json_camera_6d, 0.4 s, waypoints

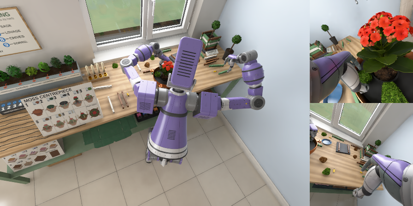R 538 -270 1195, -9 53 84, -5 -85 53, 43, tips 15 7 125, 15 86 125, 7 43 75, -10 40 66. L 88 -308 1422, -6 72 69, -99 4 -13, 33, tips 15 -13 124, 15 -79 125, 6 -43 74, -10 -40 66. Base. Camera 1947, 9 -53 -84
{"right": {"position": [0.538, -0.270, 1.195], "rotation": [-0.994, -0.007, -0.105, -0.050, -0.847, 0.529], "gripper": 0.043, "thumb": [0.015, 0.007, 0.125], "index": [0.015, 0.086, 0.125], "middle": [0.007, 0.043, 0.075], "ring": [-0.010, 0.040, 0.066]}, "left": {"position": [0.088, -0.308, 1.422], "rotation": [0.123, 0.690, -0.713, -0.991, 0.043, -0.130], "gripper": 0.033, "thumb": [0.015, -0.013, 0.124], "index": [0.015, -0.079, 0.125], "middle": [0.006, -0.043, 0.074], "ring": [-0.010, -0.040, 0.066]}, "base": [0.000, 0.000, 0.000]}

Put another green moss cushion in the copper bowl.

{"right": {"position": [0.538, -0.270, 1.195], "rotation": [-0.994, -0.007, -0.105, -0.050, -0.847, 0.529], "gripper": 0.043, "thumb": [0.015, 0.007, 0.125], "index": [0.015, 0.087, 0.125], "middle": [0.007, 0.043, 0.075], "ring": [-0.010, 0.040, 0.066]}, "left": {"position": [0.089, -0.364, 1.388], "rotation": [0.122, 0.691, -0.713, -0.991, 0.042, -0.129], "gripper": 0.033, "thumb": [0.016, -0.013, 0.124], "index": [0.015, -0.079, 0.125], "middle": [0.006, -0.043, 0.074], "ring": [-0.010, -0.040, 0.066]}, "base": [0.000, 0.000, 0.000]}
